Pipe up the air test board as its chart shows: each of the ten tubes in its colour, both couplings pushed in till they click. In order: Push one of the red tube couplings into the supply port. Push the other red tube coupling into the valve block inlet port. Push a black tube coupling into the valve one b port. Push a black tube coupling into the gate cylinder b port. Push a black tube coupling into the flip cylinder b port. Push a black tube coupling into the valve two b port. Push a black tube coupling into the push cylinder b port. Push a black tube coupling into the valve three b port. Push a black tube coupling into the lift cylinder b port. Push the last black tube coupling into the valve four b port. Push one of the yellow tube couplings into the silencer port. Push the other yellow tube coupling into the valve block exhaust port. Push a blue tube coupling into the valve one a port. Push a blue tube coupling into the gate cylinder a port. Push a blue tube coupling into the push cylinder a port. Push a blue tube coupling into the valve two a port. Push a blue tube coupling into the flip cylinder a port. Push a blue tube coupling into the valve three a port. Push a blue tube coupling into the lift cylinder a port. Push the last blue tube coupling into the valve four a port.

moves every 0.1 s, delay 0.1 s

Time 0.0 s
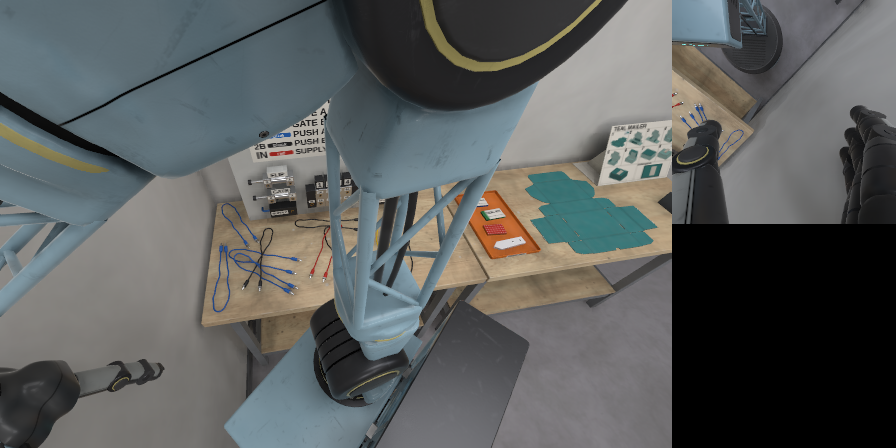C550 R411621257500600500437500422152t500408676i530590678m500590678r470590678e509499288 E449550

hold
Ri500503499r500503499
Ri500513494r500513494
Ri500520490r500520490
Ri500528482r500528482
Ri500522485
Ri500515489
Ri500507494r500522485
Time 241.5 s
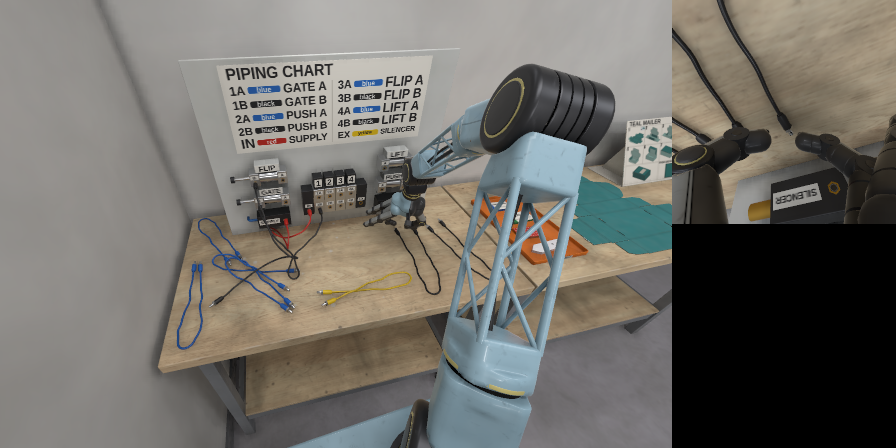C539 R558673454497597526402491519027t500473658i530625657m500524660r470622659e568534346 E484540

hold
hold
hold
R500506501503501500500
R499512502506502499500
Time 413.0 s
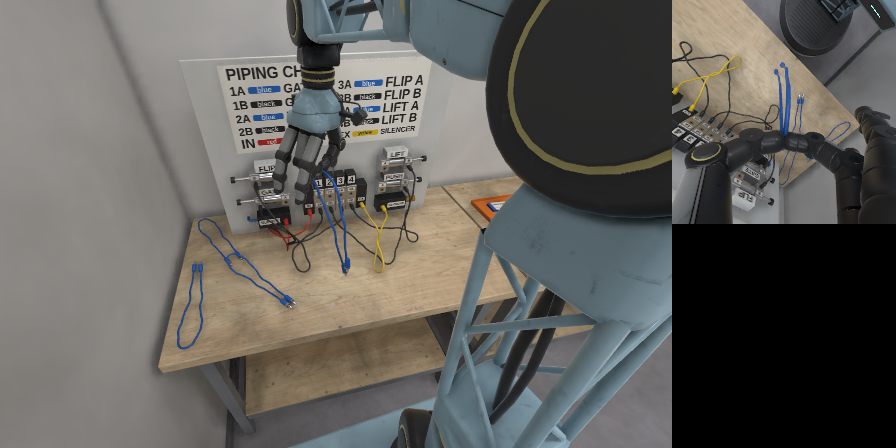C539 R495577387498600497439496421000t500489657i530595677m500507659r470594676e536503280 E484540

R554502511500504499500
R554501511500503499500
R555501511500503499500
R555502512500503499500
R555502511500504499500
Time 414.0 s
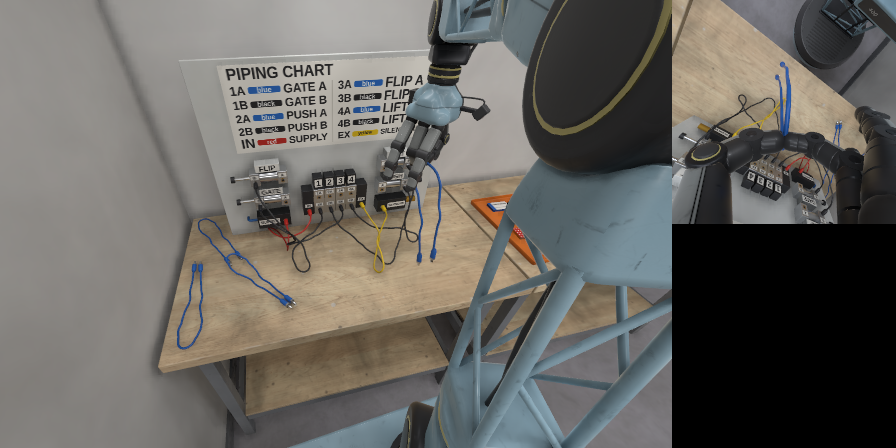C539 R555578400497600496429496429000t500489657i530595677m500507659r470594676e544504289 E484540

R547502522501503499500
R546501525
R543501530500502499500e522510534
R542501533500502499500
R540500537
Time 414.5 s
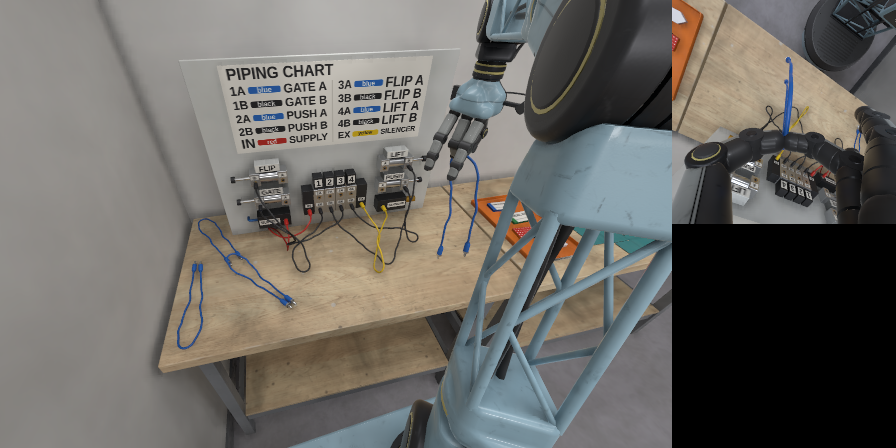C539 R580579414497600497426496433000t500489657i530595677m500507659r470594676e554509306 E484540

R536500540500501499500
R534501542
R534501543501501500500
R533501542
R531503540501501499500
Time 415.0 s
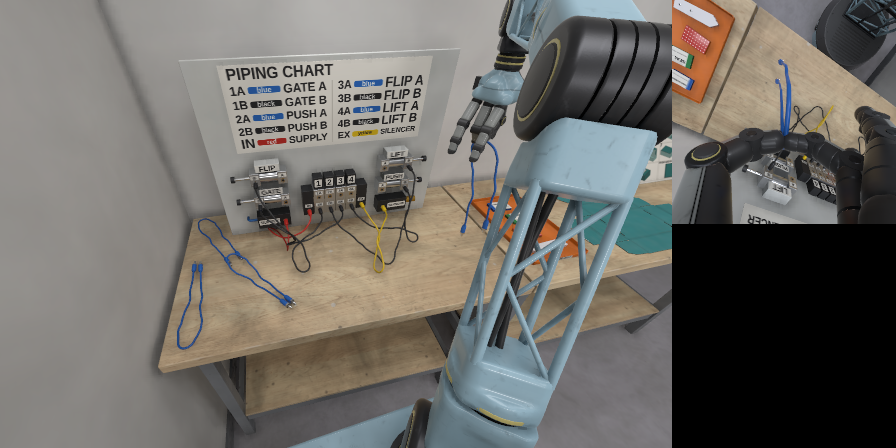C539 R600579436497600496425495434000t500489657i530595677m500507659r470594676e568524332 E484540

R528506536
R525509532
R521513527
R517517524501501499500
R512520518
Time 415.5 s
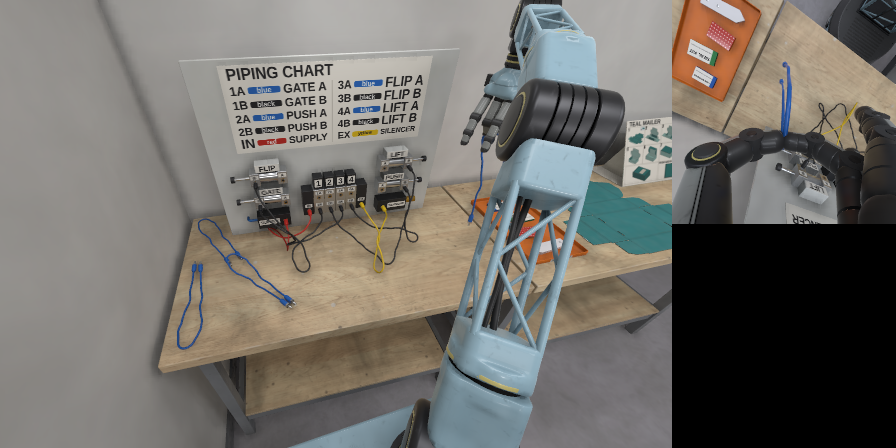C539 R614584454497600497424496435000t500489657i530595677m500507659r470594676e577542351 E484540

R508521512
R505514506500500500500
hold
hold
hold
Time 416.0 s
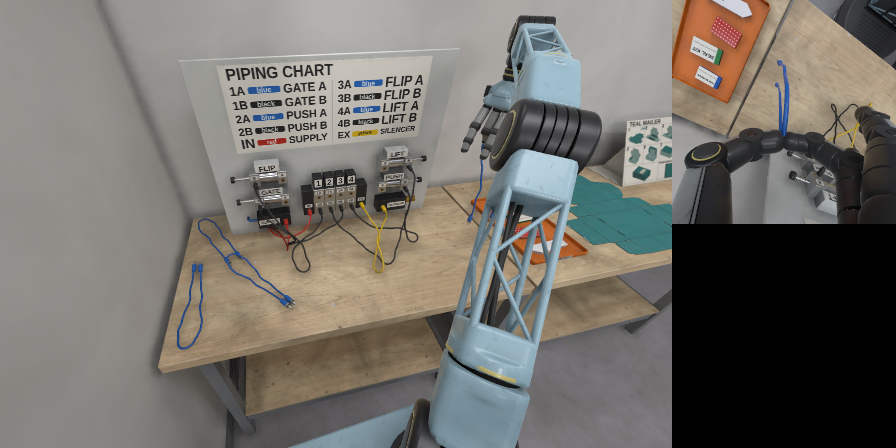C539 R618591458497600497424496435000t500489657i530595677m500507659r470594676e579546355 E484540

R499500500
hold
R499500500
hold
hold
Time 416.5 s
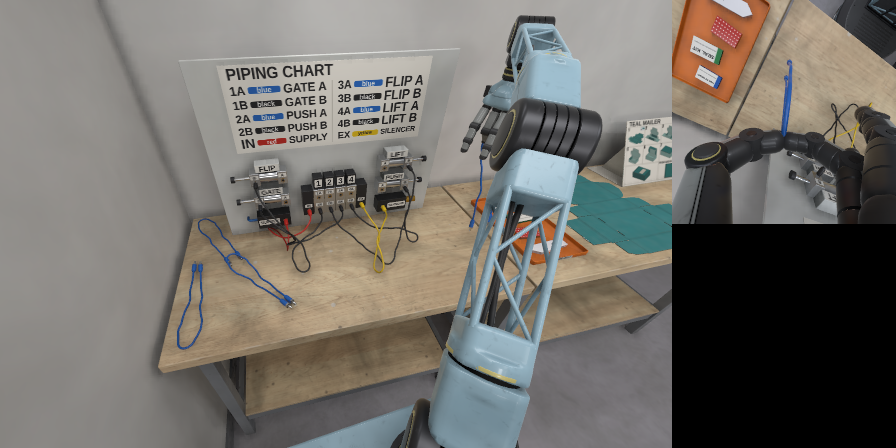C539 R617591458498600497424496435000t500489657i530595677m500507659r470594676e579546355 E484540

R497511498
R492523494
R487525489
R482522484
R477520480
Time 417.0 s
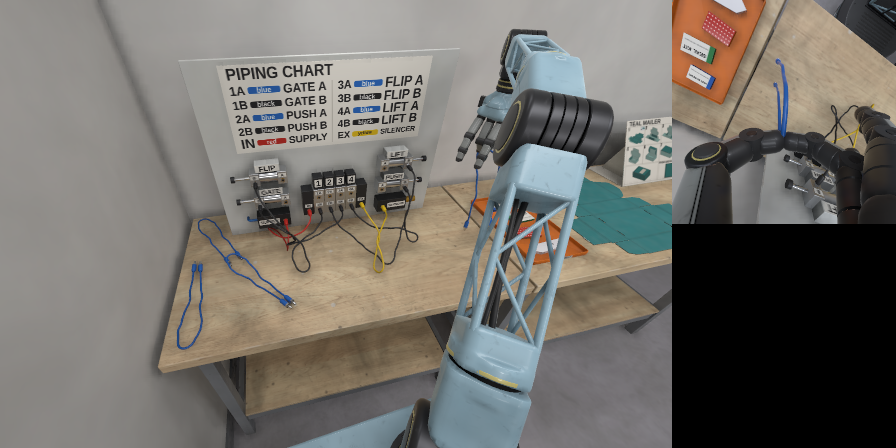C539 R613600455498600497424496435000t500489657i530595677m500507659r470594676e575537347 E484540

R473518477
R469516473
R465516470
R462517468
R461518467
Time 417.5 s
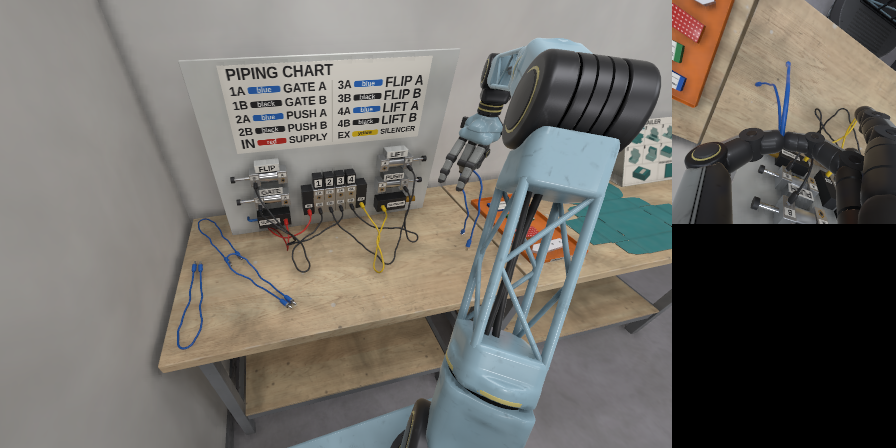C539 R597611441498600497424497435000t500489657i530595677m500507659r470594676e566523331 E484540

R462520468
R463523469
R465527470
R466530471
R469534473
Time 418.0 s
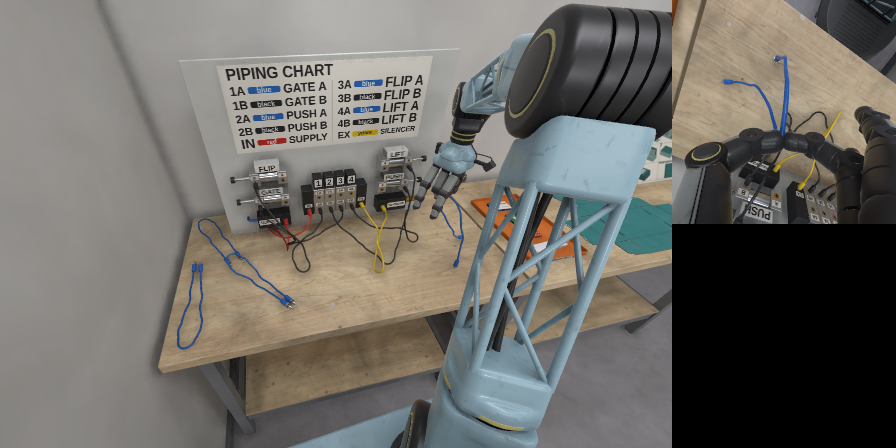C539 R577624424498600497424497435000t500489657i530595677m500507659r470594676e557514318 E484540

R470537475
R472539477
R475540478
R478542481
R480543483
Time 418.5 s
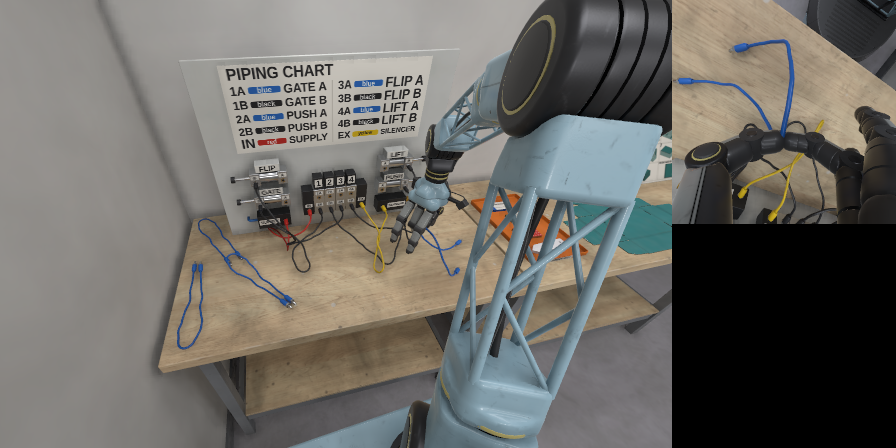C539 R561646411498600497424497435000t500489657i530595677m500507659r470594676e553513317 E484540

R483543486
R486542487
R488539489
R490535491
R493530494
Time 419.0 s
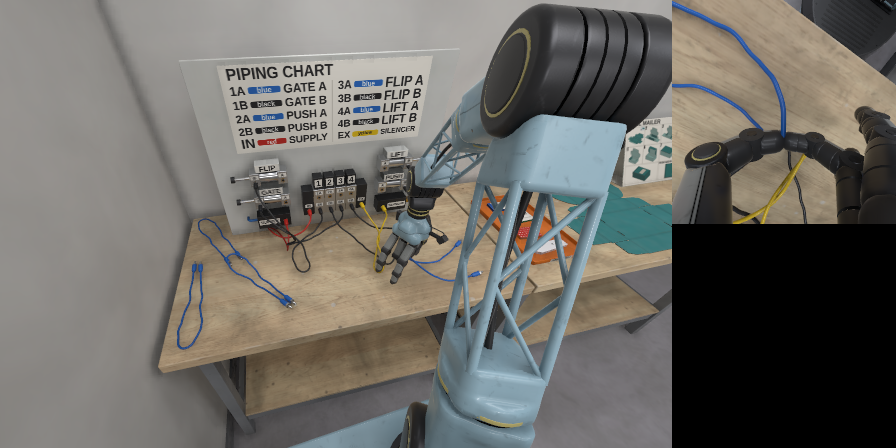C539 R553669404498600497424496435000t500489657i530595677m500507659r470594676e554517326 E484540

R495525495
R496520497
R497516497m500475483
R498511498
R499507499m500476483r500501500
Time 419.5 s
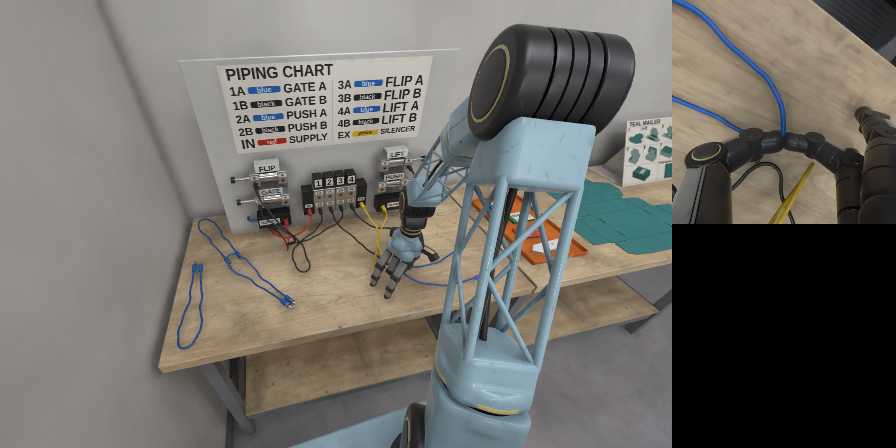C539 R551681402498600497424496435000t500489657i530595677m500507659r470594676e554521332 E484540

Rt500509493i500505497m500484489r500508497
Rt500495499i500511494m500502497r500519490
Rt500487501i500521487m500515501r500524485
Rt500485501i500518489m500517501r500516489
Rt500487501i500516489m500515501r500514490
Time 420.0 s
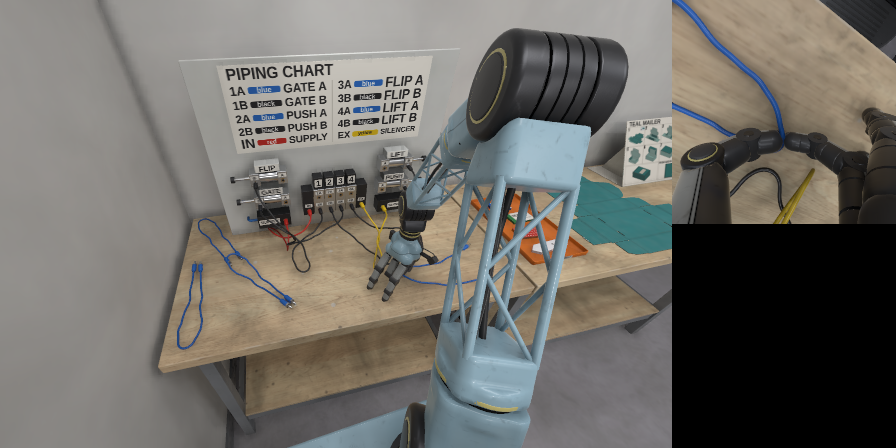C539 R551682401497600497424496435009t500482657i530609668m500515659r470614665e554521333 E484540

Rt500494500i500511491m500506501r500508493
Ri500508493
R500499500
R500495500t500497500m500502500
R500491500t500499501m500501500r500501500
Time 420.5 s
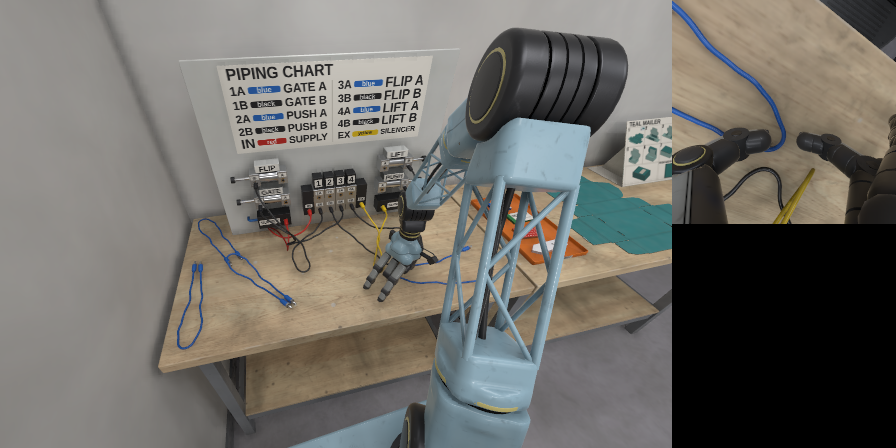C539 R551682401498600497424496435027t500473657i530624657m500524660r470624657e554521332 E484540

R500488500t500496501m500504500
R500489500t500499500m500501500
R500494500t500496500m500504500
R500498500t500493500m500507500
Rt500490504m500510504
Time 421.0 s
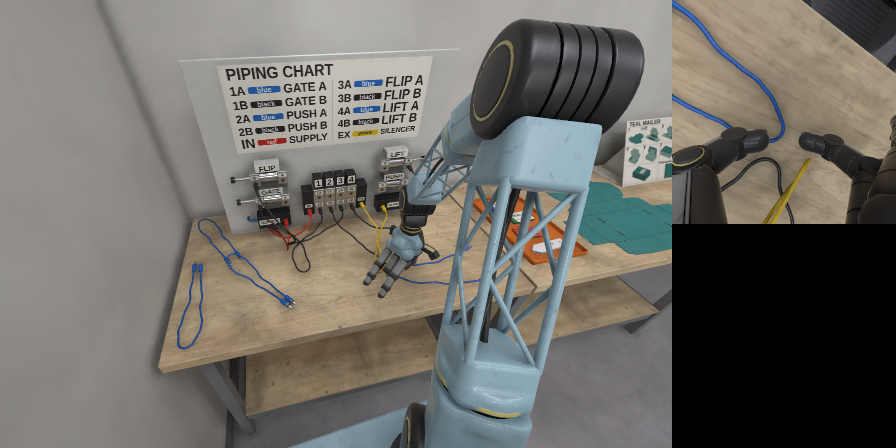C539 R550677402498600497424496435035t500470658i530624657m500528660r470625657e554519329 E484540

Rt500488509m500511509
Rt500489513m500507511
Rt500489515m500511514
Rt500490510m500511510
Rt500491506m500511506
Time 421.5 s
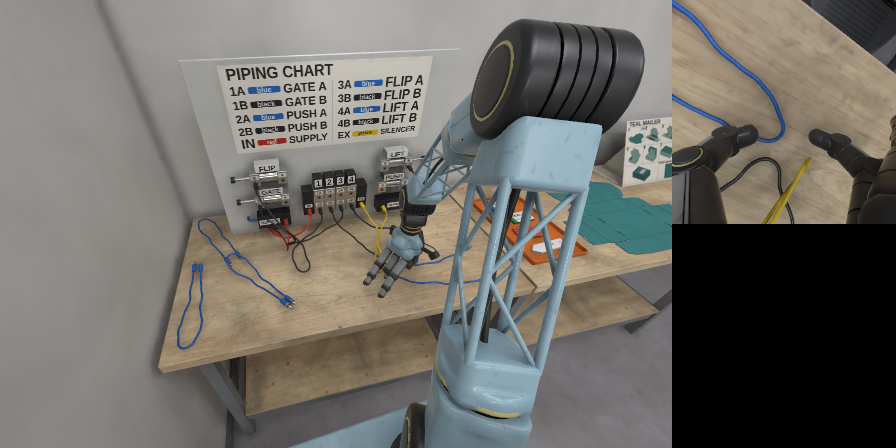C539 R550677402498600497424496435068t500453673i530624657m500545675r470625657e554519329 E484540

Rt500494501
Rm500503500
hold
Rt500499500
hold
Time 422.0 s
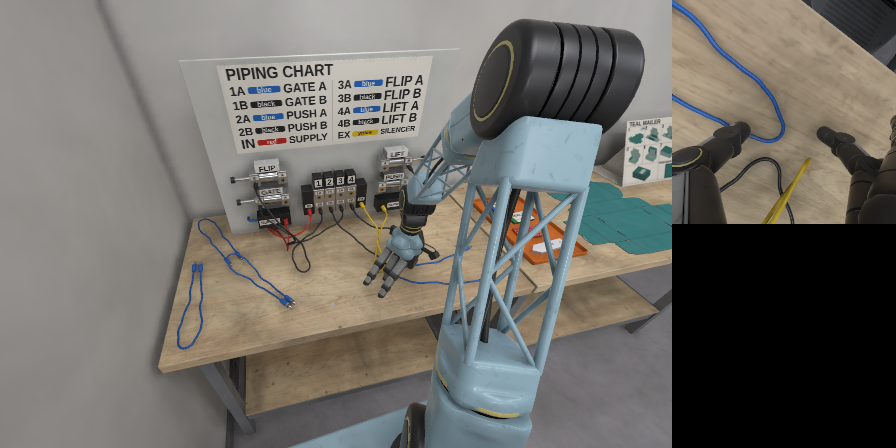C539 R550677402498600497424496435085t500444676i530624657m500553678r470625657e554519329 E484540

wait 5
R501499500
hold
hold
hold
R499496499
R498490499t500501500m500498500
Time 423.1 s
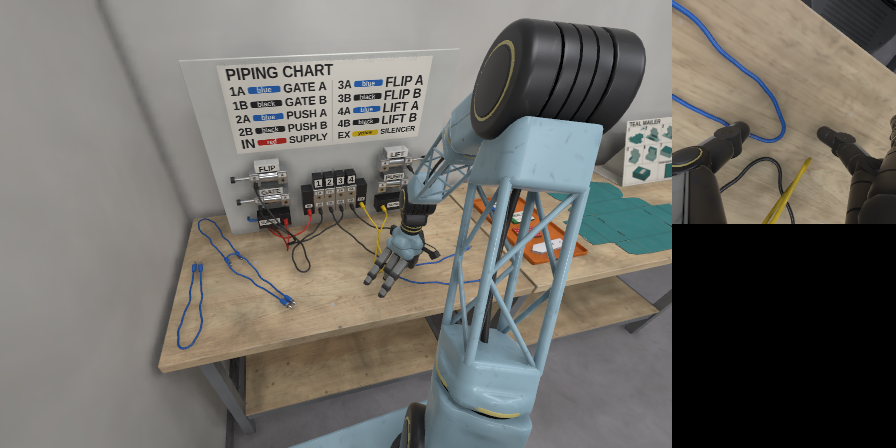C539 R551676401498600497424496435085t500444676i530624657m500553678r470625657e554519328 E484540

R494481497501501500500t500505500m500495500
R488474494501503500500t500508498m500491497
R479468491501504500500t500511492m500489491
R471465488501506501500t500505499i500500501m500494500
R465465485501507501500t500513499i500498502m500483496r500497503
